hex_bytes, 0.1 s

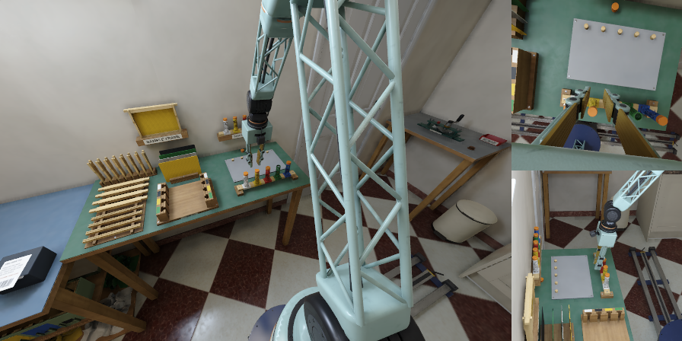R -6 569 729, -5 99 14, 93 0 37, 35. Camera 710, 0 66 75, 100 0 0

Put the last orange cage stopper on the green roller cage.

93081E8897FE85B7FFC58
